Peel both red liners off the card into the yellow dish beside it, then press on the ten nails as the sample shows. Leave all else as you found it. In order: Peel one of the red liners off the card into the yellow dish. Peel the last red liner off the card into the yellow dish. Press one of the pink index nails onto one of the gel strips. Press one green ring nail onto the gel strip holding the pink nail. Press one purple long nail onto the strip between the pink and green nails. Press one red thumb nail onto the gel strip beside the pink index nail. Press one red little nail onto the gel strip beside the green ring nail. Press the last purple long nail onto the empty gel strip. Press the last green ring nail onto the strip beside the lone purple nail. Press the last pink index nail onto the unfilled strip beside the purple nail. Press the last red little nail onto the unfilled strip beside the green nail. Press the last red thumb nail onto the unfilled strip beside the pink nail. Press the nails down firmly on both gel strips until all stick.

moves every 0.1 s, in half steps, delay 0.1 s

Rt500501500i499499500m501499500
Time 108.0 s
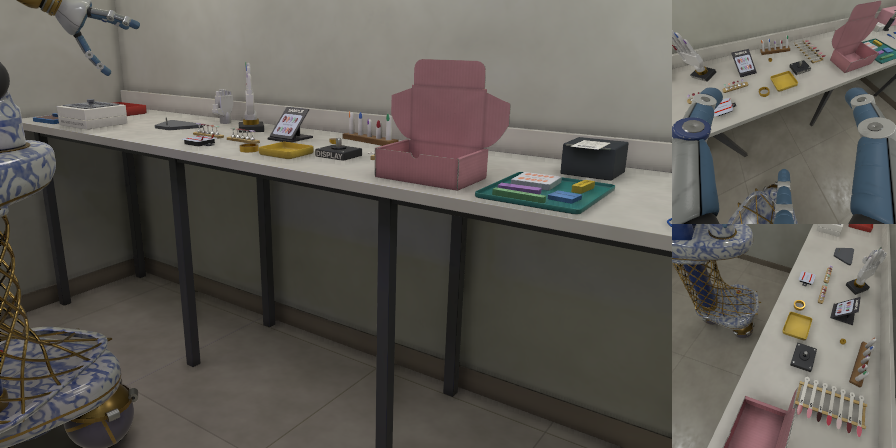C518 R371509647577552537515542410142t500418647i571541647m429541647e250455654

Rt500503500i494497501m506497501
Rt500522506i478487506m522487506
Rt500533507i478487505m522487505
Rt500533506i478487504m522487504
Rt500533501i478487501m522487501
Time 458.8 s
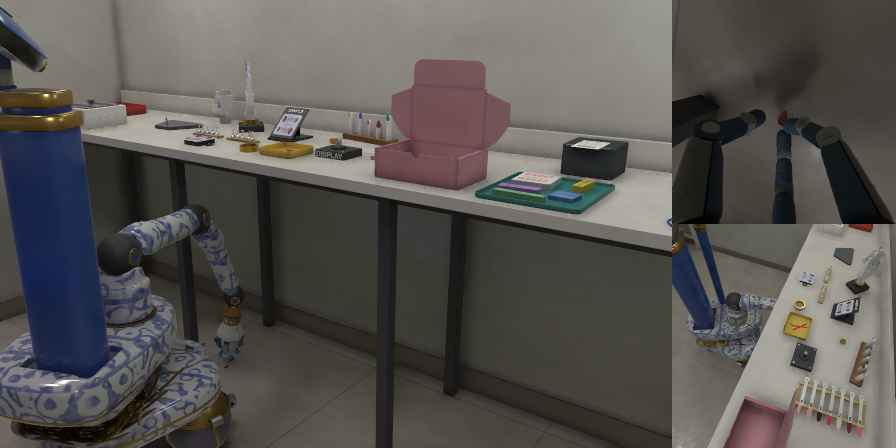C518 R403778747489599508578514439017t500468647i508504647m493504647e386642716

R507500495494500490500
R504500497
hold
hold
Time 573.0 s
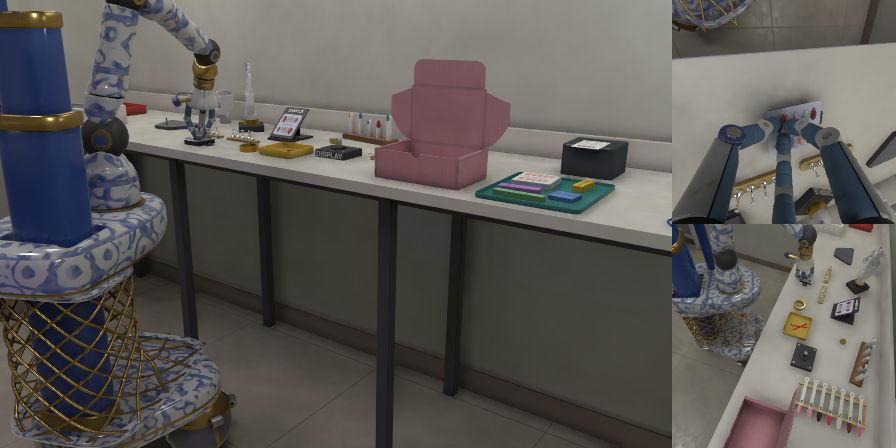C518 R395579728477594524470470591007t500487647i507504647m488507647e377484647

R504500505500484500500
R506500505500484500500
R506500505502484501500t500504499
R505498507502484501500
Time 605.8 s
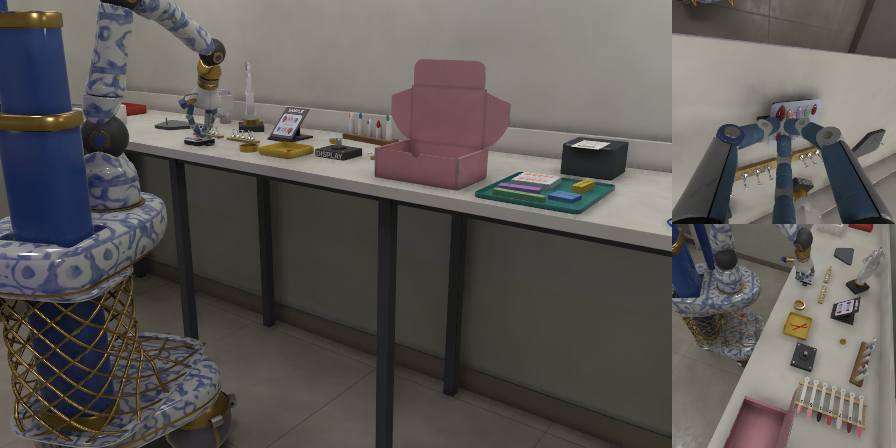C518 R397576727476592532463461584010t500486647i508504647m485509647e372482645

R499496502488532498500
R499498502487534500500
R498498504487536500500
R498500504485536499500
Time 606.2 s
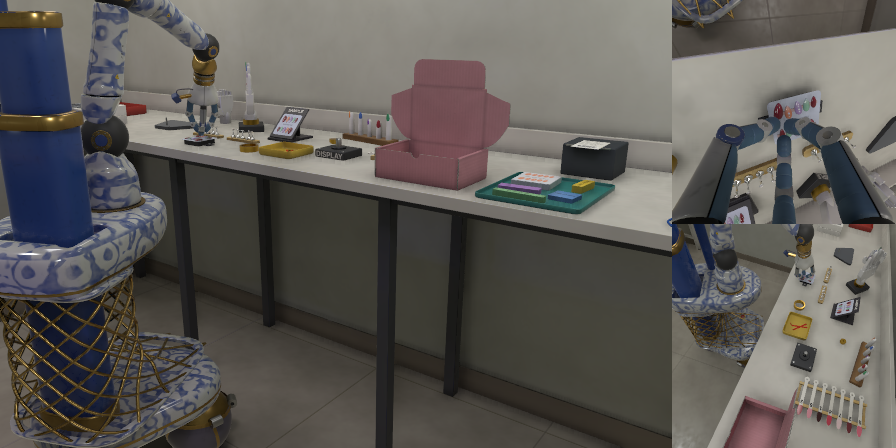C518 R397575728483594528484469594010t500486647i508504647m485509647e370482646

R498500504486534497500
R498500504486534497500
R498500504485536499500
R500500504487536500500
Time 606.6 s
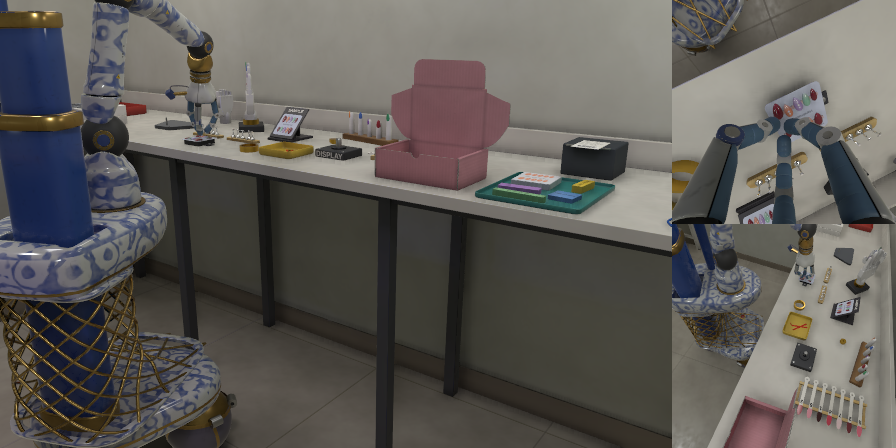C518 R397575728491597521508480598010t500486647i508504647m485509647e371482647

R500500504488536498500
R498500504486536497500
R498500504485536499500
R500500504485536499500
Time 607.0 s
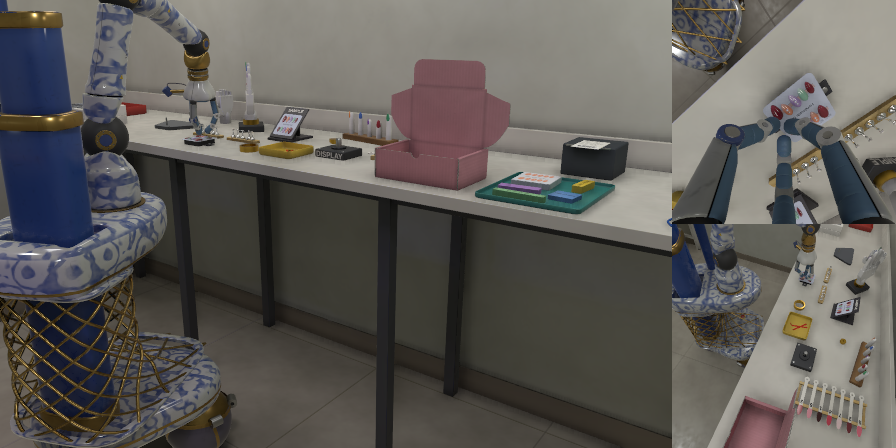C518 R397575729496599512534490594010t500486647i508504647m485509647e373483650

R500502504487534500500e525508517
R498502504488534498500
R499502502488532498500
R498508504491520500500
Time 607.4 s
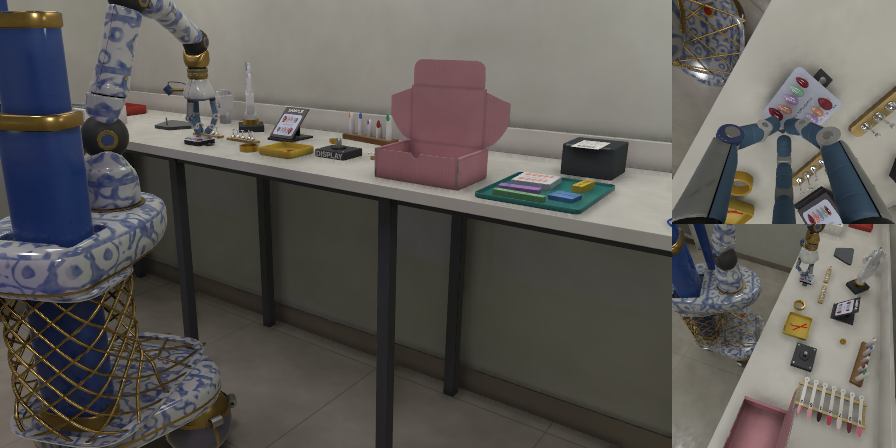C518 R397576729499600503556498583010t500486647i508504647m485509647e377485654

R501512503496508500500
R499510502
hold
R500500500
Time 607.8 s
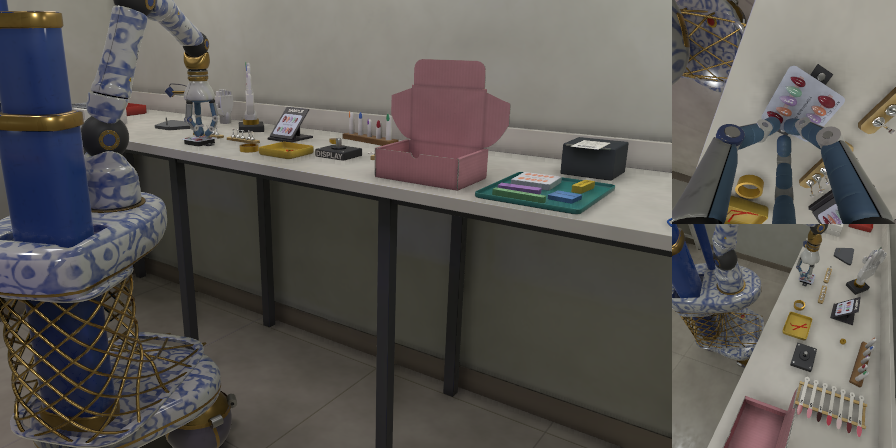C518 R396578729499600500561501579010t500486647i508504647m485509647e379486656

hold
hold
hold
Rt500492498m506497500
Ri499500500
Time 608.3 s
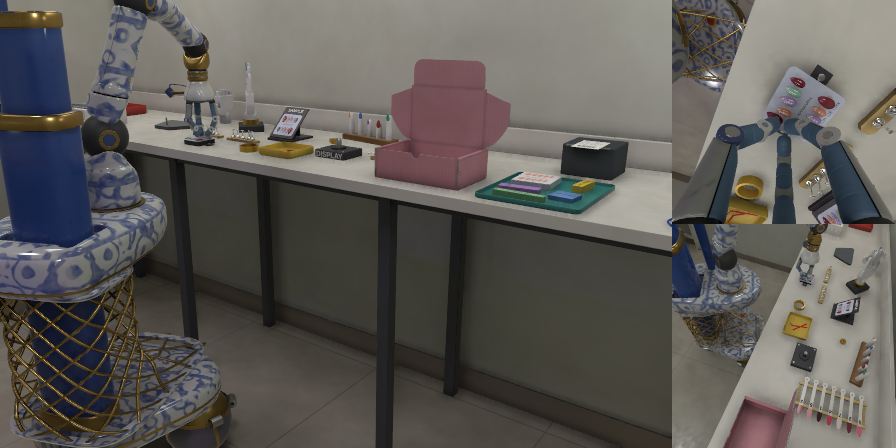C518 R396578729499600500561501579010t500486647i508504647m485509647e379486656

Rt500491499m506496500
Rt500487501m505497499
Rt500486502
Rt500489501
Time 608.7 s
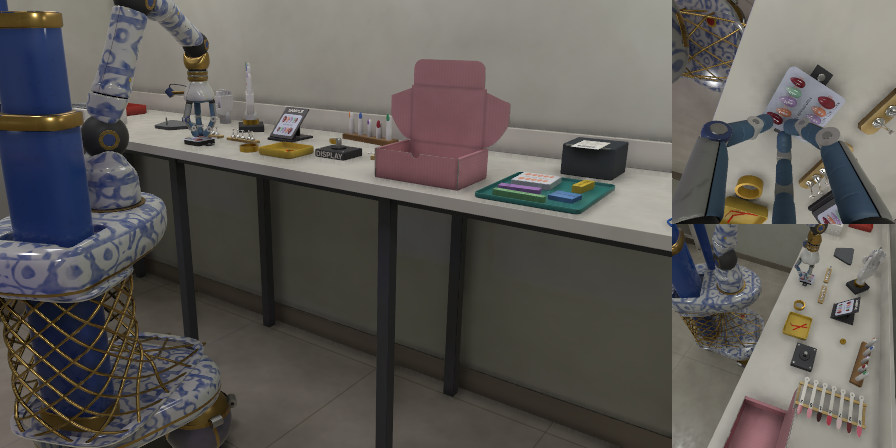C518 R396578729499600500561501579014t500472646i507504647m492505647e379486656

hold
hold
hold
R499500502507500495500
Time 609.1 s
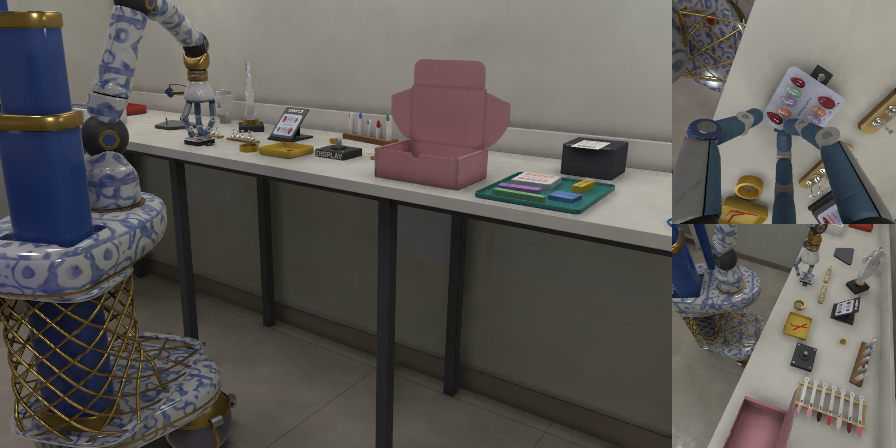C518 R396578729499600500561501579019t500464647i507504647m493504647e379486656

R498500504514502491500
R496500503515502488500
R498502504514500489500
R498506504
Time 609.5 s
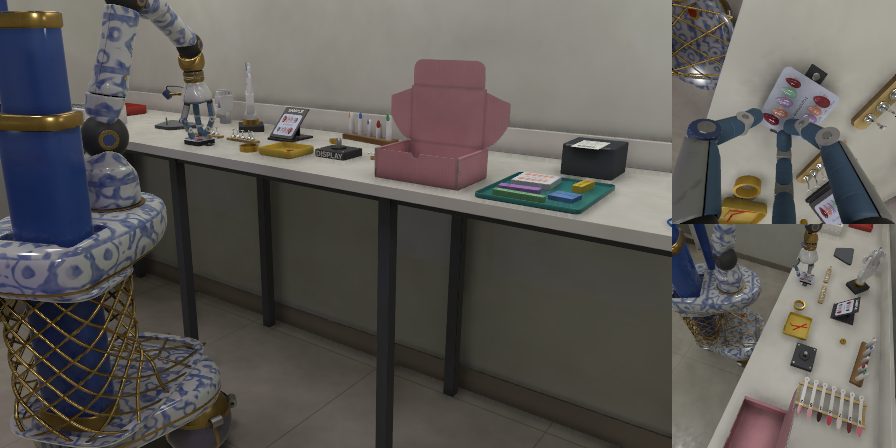C518 R396578730506599510561488578019t500464647i507504647m493504647e373483652

R499508502504500497500
R502506501
hold
R504500502
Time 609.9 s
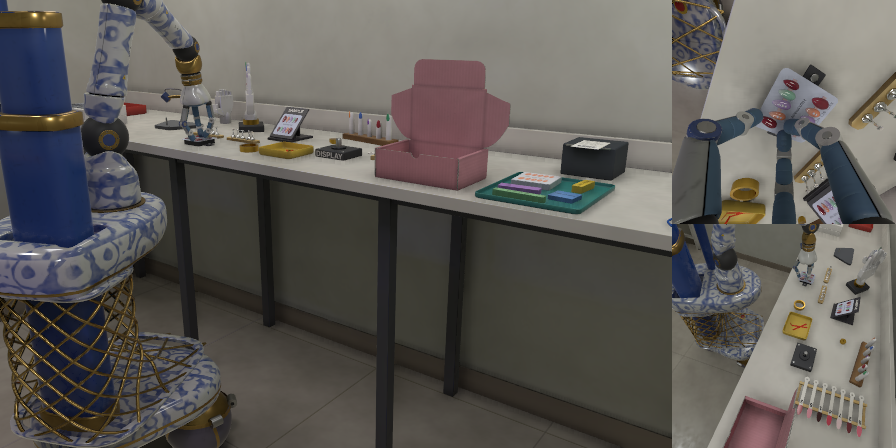C518 R396579731508599511561486578019t500464647i507504647m493504647e373483652

R504500502
hold
R503500499
R504500500
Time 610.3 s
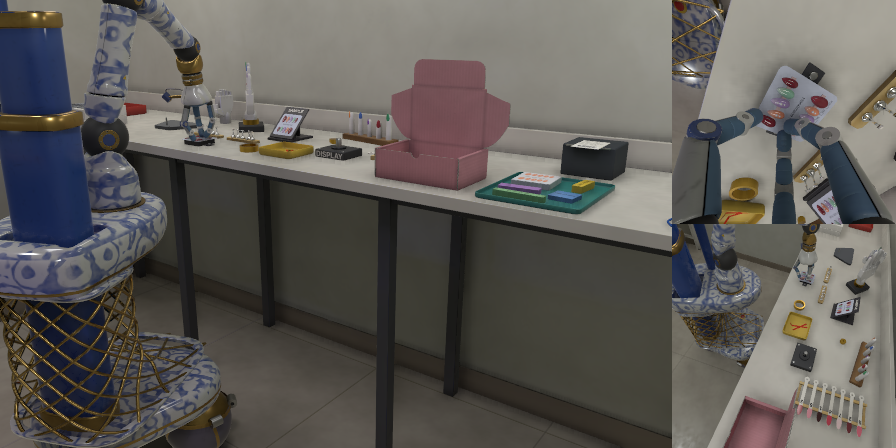C518 R397579731507599511561486578019t500464647i507504647m493504647e373483652

hold
R502498501
R502500501t500501500
R502500501
hold
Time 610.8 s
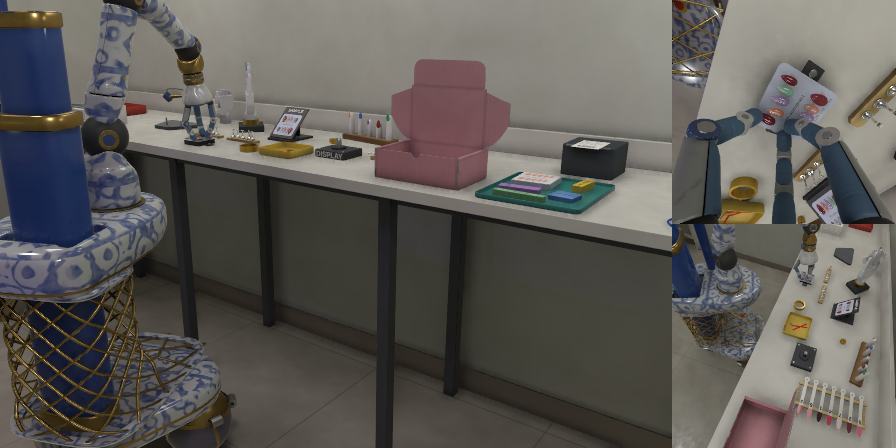C518 R398579731507599511561487578019t500464647i507504647m493504647e373484652

hold
hold
hold
hold
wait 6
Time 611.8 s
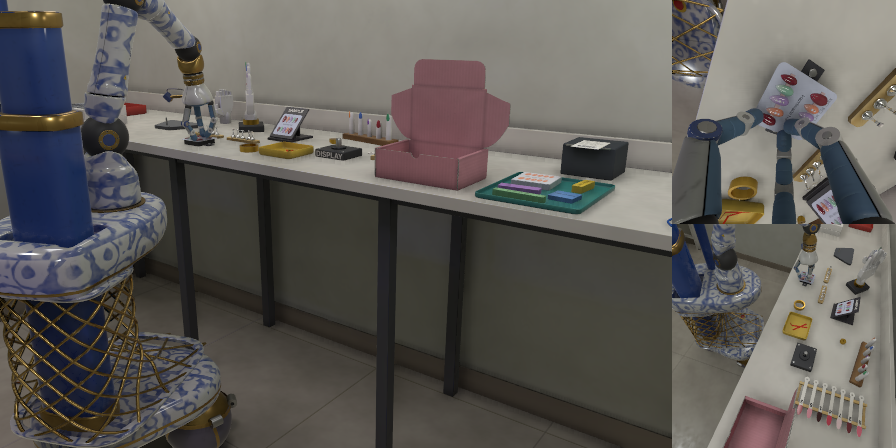C518 R398579731507599511561486578019t500465647i507504647m493504647e373484652

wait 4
R499494497
R501488498
R512486502503500499500
R523490507505500496500
R528494510507500495500
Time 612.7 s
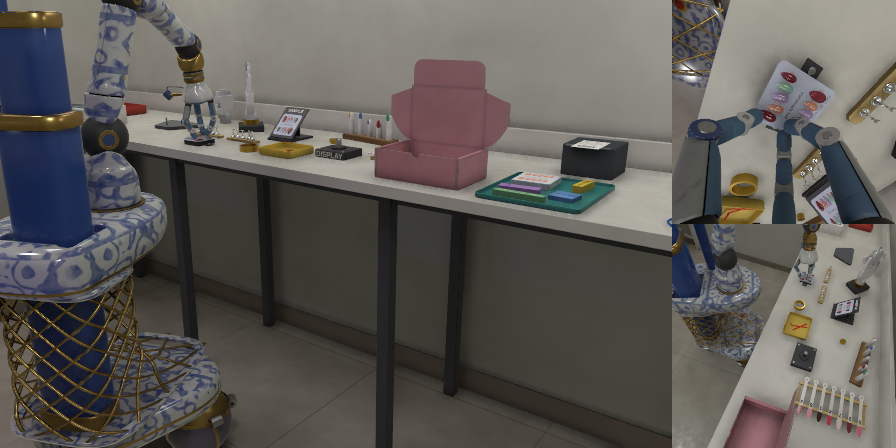C518 R399577731508599512561485578019t500465647i507504647m493504647e373483651

R528500510508500493500t500499500
R520506506
R507512504
hold
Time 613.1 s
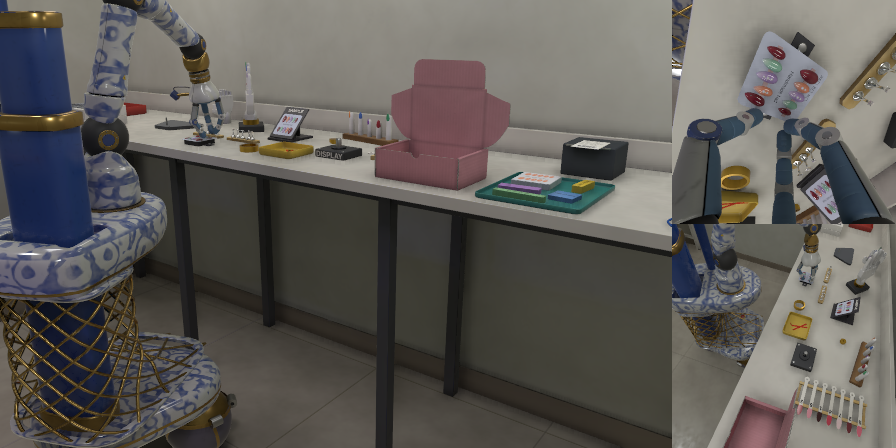C518 R404577733512598516560480577019t500464647i507504647m493504647e374484652

R498504504
R498500504
hold
R499498502
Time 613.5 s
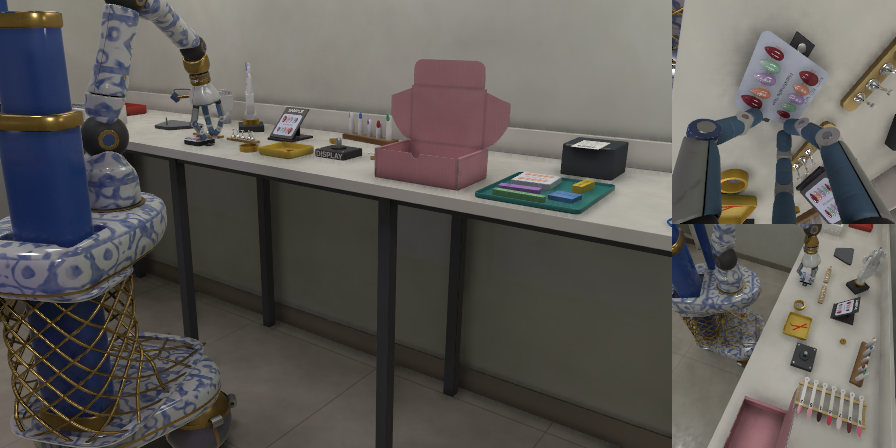C518 R404578734512598516560480577019t500464647i507504647m493504647e374484652

R498500504
R498500504
hold
hold
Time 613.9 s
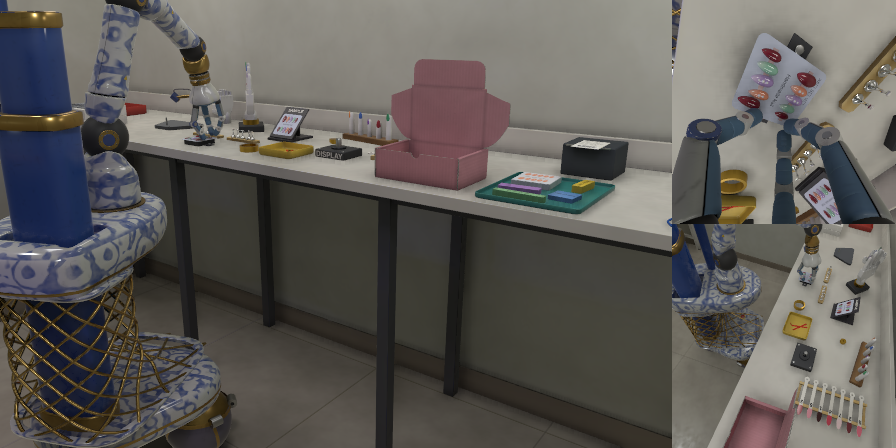C518 R404578734512598516560480577019t500464647i507504647m493504647e375484653

hold
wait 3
R500496500
R501492498
R494490495
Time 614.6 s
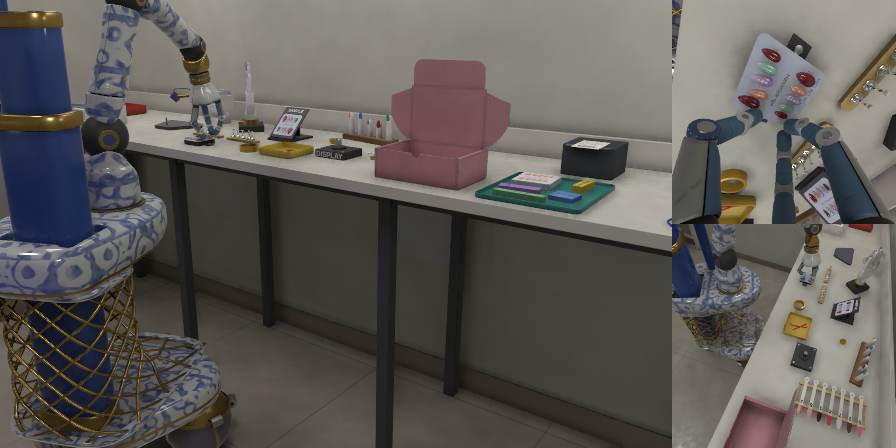C518 R404578734512598516560480577019t500464647i507504647m493504647e374484652

R487490491499500502500
R480494487496500503500
R476500485496500503500
R476504485
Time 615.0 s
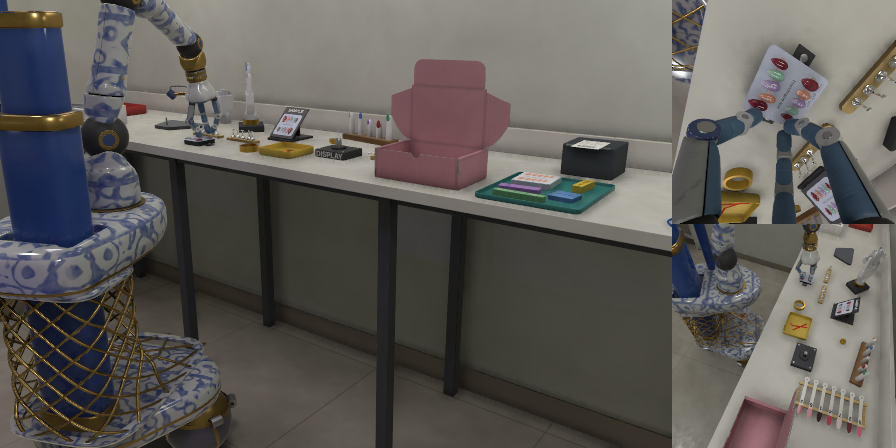C518 R400576732511598515560482578019t500464647i507504647m493504647e371483651

R481506488498500504500
R489508494
R498512499
hold
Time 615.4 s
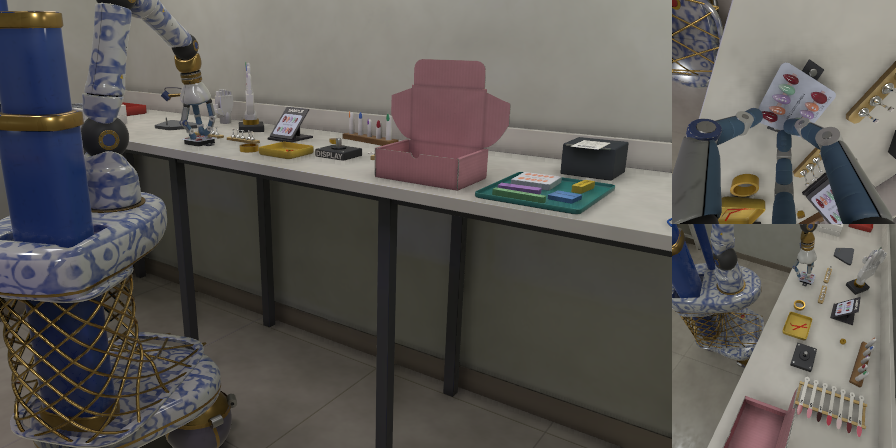C518 R397578730509599514561483578019t500464647i507504647m493504647e370483650

R502502501
R503500504
R503500504
R503500504
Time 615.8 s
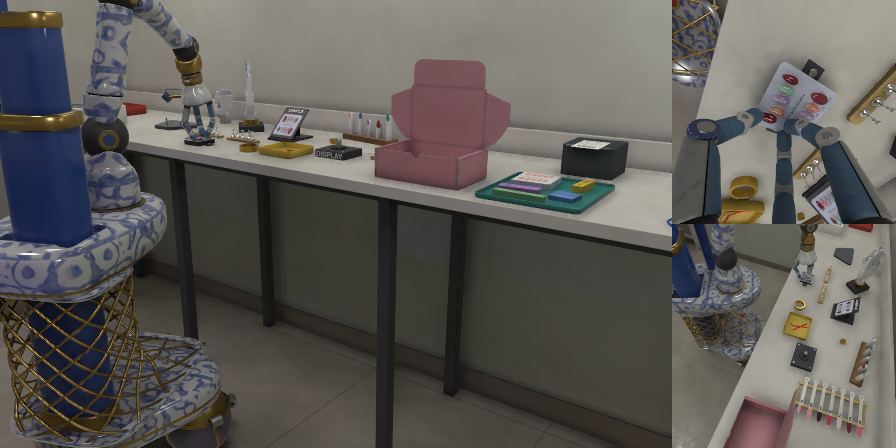C518 R398579731509599514561483578019t500464647i507504647m493504647e371483651

hold
R502500501
R502500501
hold
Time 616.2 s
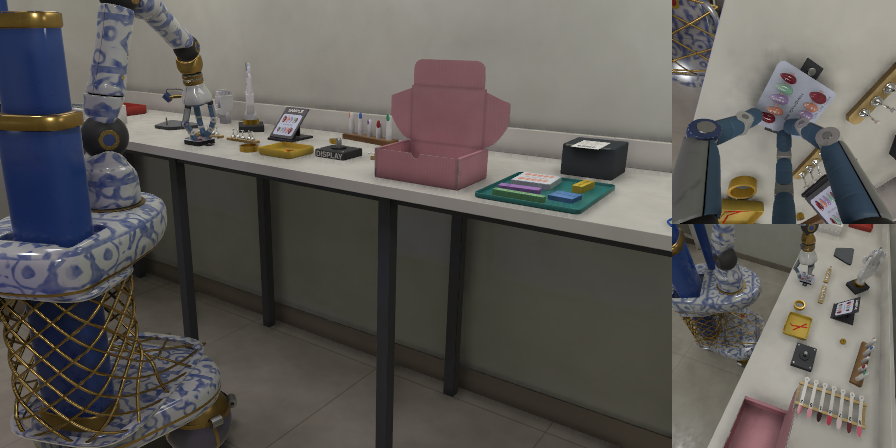C518 R398579731509599514561483578019t500464647i507504647m493504647e372483651

R501498503
R500496500t500501500
R499496497
R499492497
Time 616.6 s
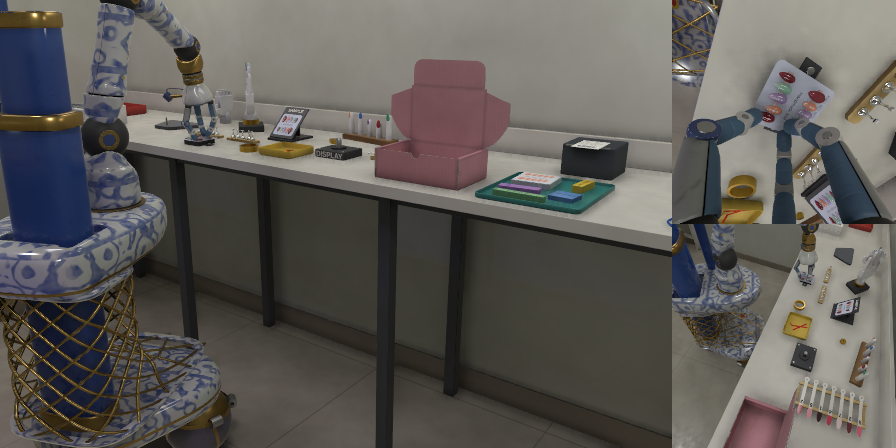C518 R398578731509599514561483578019t500464647i507504647m493504647e371483651

R498490499
R500490500
hold
R500496500
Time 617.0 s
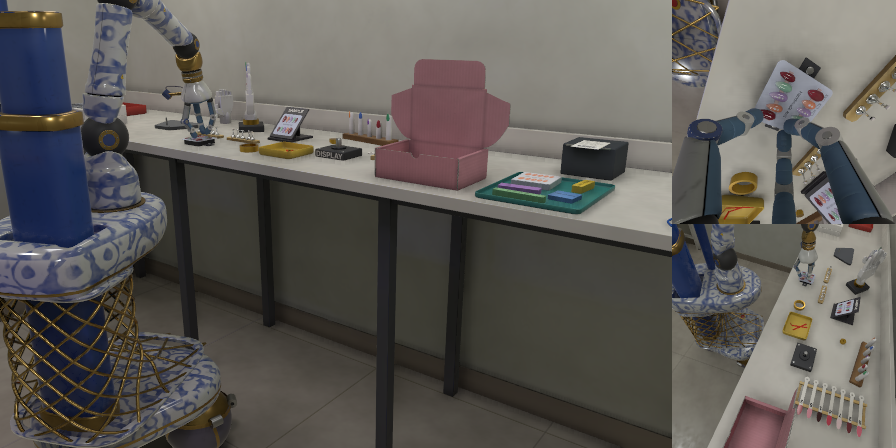C518 R398577731509599514561483578019t500465647i507504647m493504647e370483650

R500498500
hold
hold
R505498507501500498500
R511496513505500496500
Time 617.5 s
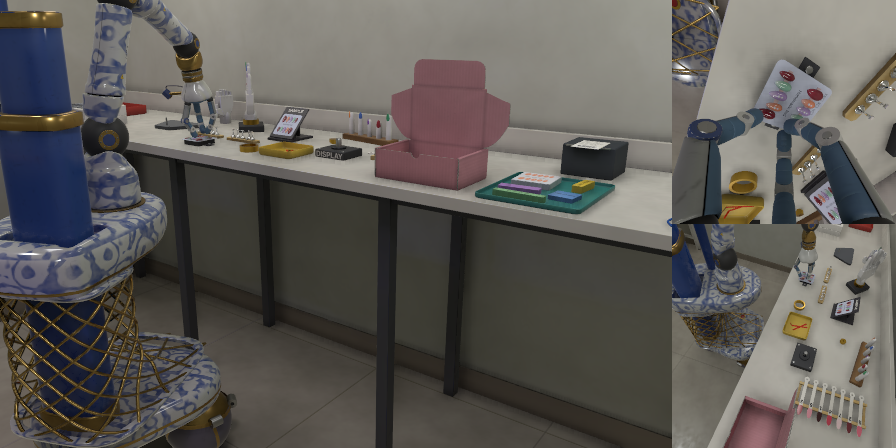C518 R399576732510598515561482578019t500465647i507504647m493504647e371483650

R511502513
R507508508504500497500
R503510506
R502506501
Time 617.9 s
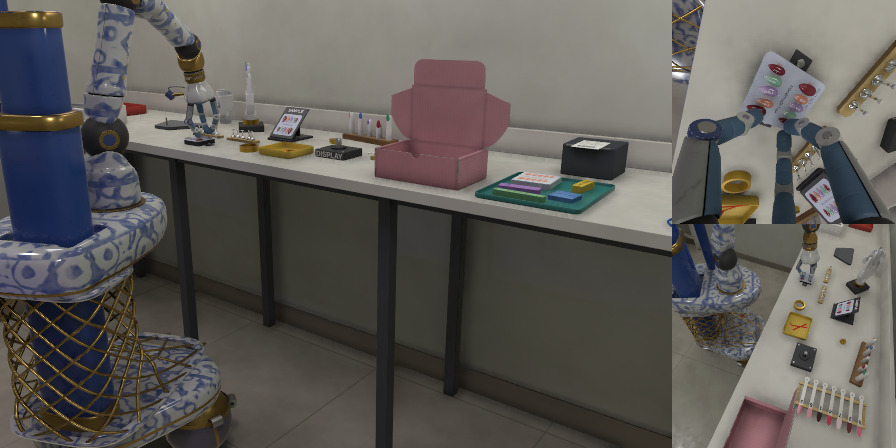C518 R400577734511598517560480577019t500465647i507504647m493504647e372483651

hold
R500502500t500499500
R500504500
hold
hold
Rt500498501
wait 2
R500500500t500497501
R500498500
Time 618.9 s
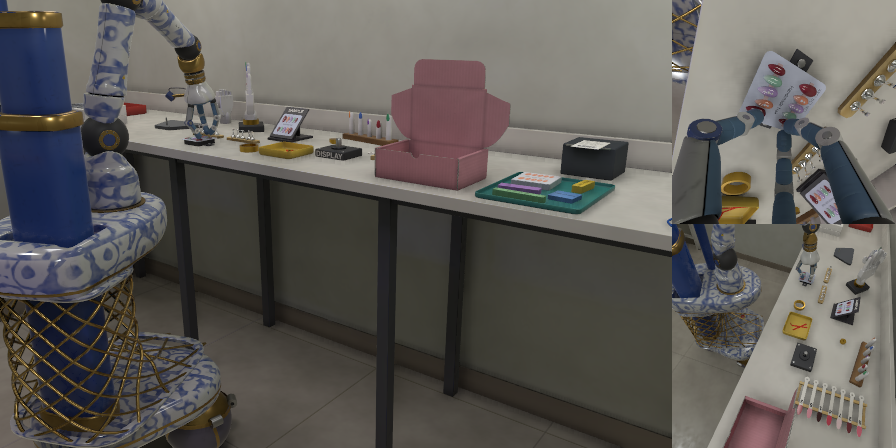C518 R400578734511598517560480577018t500465646i507504647m493504647e372483651

R501498503t500497501
R501496503
Rt500501500
R502500501
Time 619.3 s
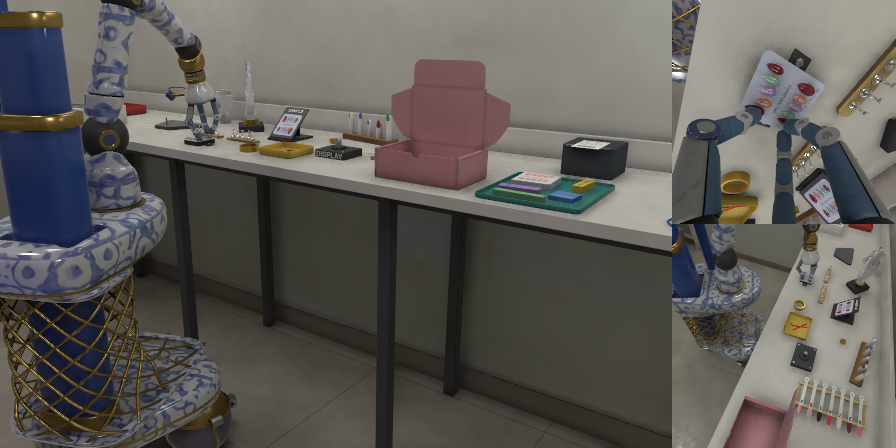C518 R400577734511598517560480577020t500463647i507504647m493504647e372483651

R502502501
R500504500
R500504500
R499504502t500501499
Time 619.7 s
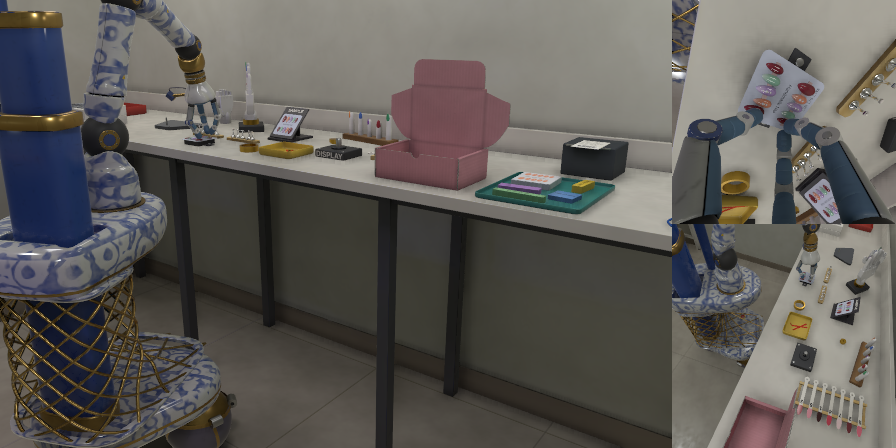C518 R400577734511598517560480577019t500465647i507504647m493504647e372483652

R501506503
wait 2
R500504500t500500501
hold
Rt500499502
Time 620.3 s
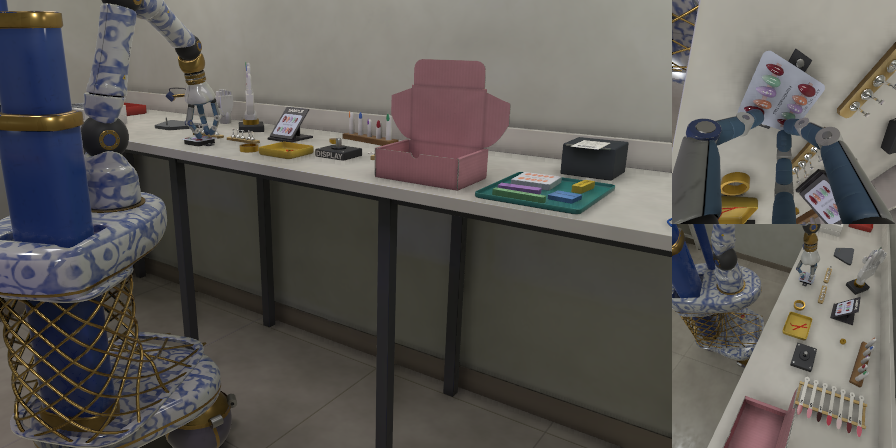C518 R400578734511598516560480577018t500466646i507504647m493504647e373483652

Rt500498502
Rt500497502
Rt500496502
Rt500495501
Rt500494501
R502504501t500493500
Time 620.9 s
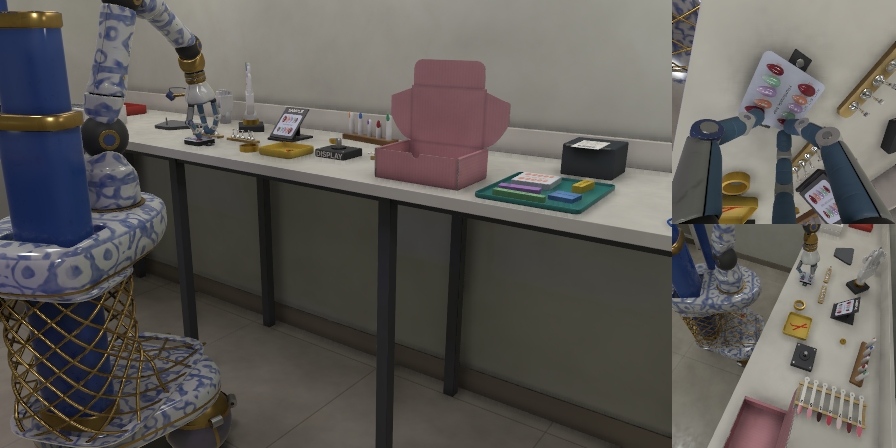C518 R400577734511598516560480577018t500466647i507504647m493504647e373483652

R502502501t500493500
hold
Rt500496500
R502502501t500499500
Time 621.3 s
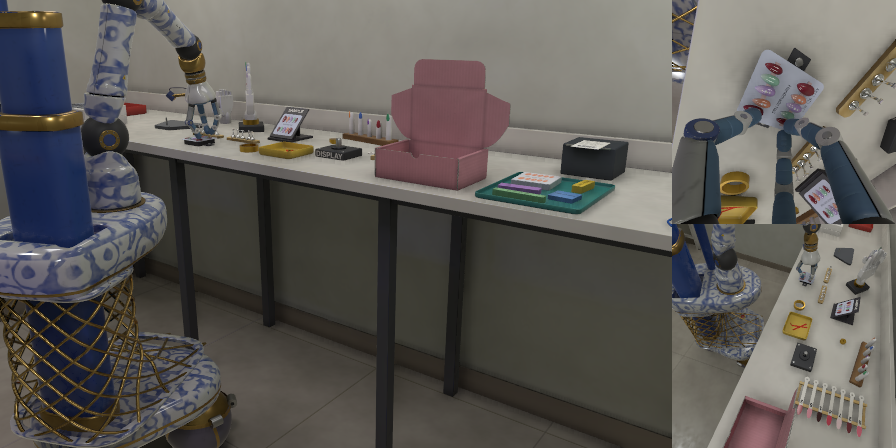C518 R400577734511598517560480577021t500462646i507504647m493504647e373483652

Rt500502501
R501502503t500506501
Rt500509501
Rt500509500
R502502501t500505500
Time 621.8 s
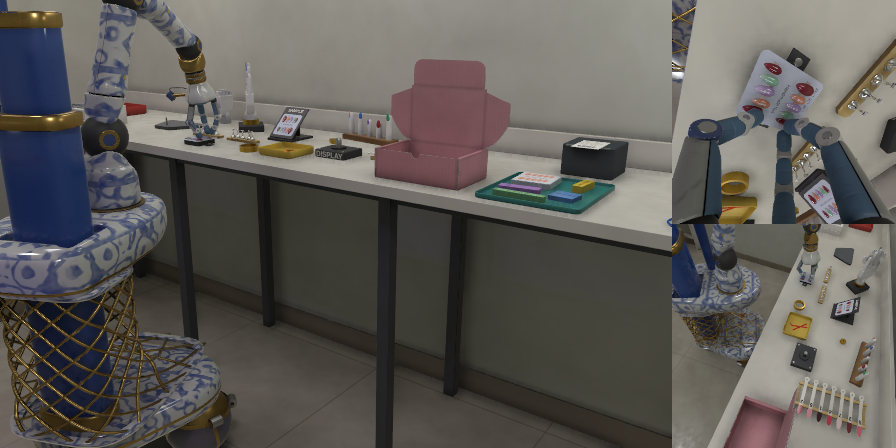C518 R401578735511598517560480577016t500469647i507504647m493504647e373484652

Rt500498500
Rt500494500
Rt500493500
hold
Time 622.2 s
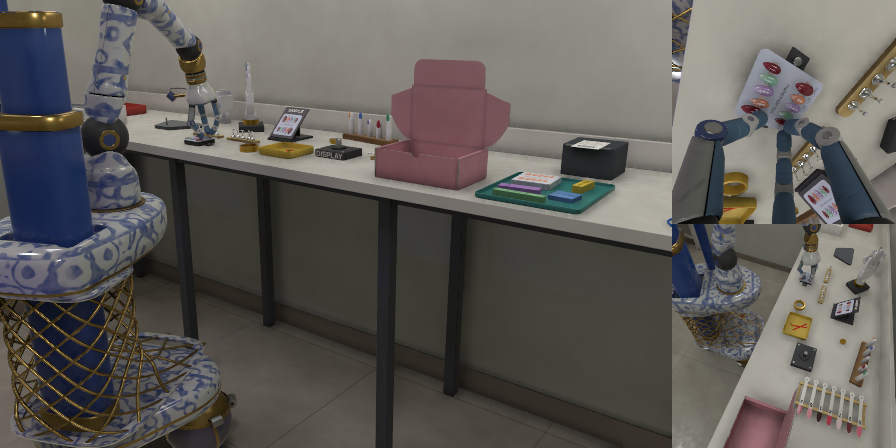C518 R401578735512598517560480577017t500468647i507504647m493504647e373484652

hold
hold
hold
R499492497
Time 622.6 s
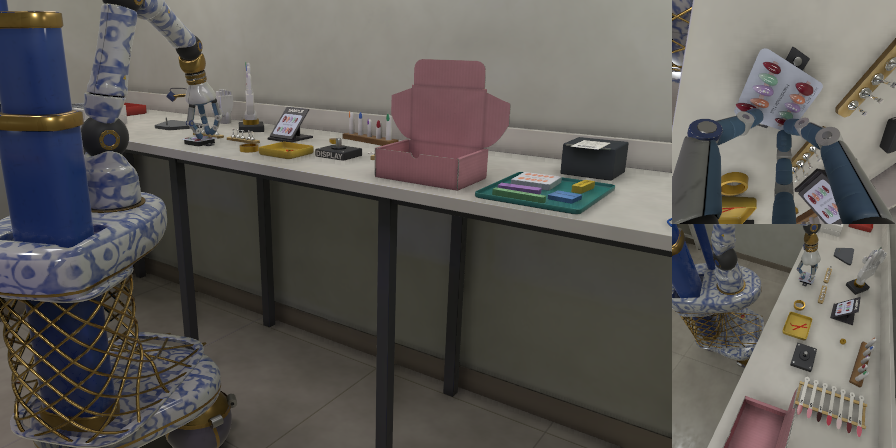C518 R401578735512598517560480577019t500465647i507504647m493504647e373484652

R496488495
R489492487497500501500
R483500480496500503500
R482504477496500503500
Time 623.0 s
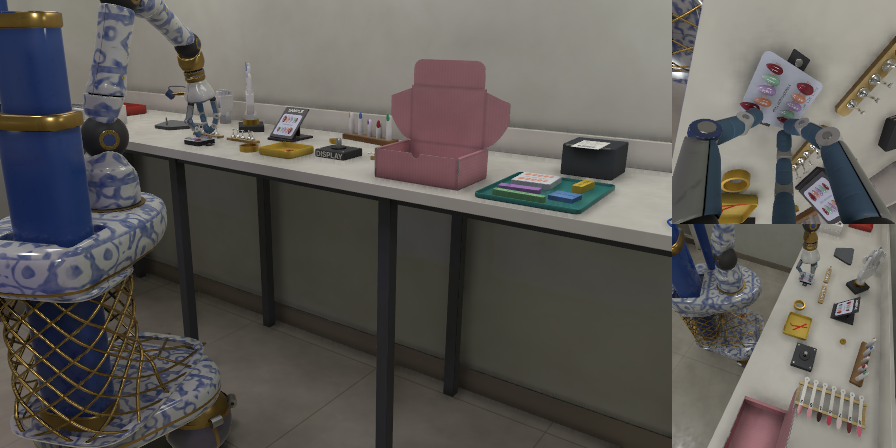C518 R399576733511598516560481577019t500464647i507504647m493504647e370483650

R484506478496500503500
R489510486
R496512495
hold
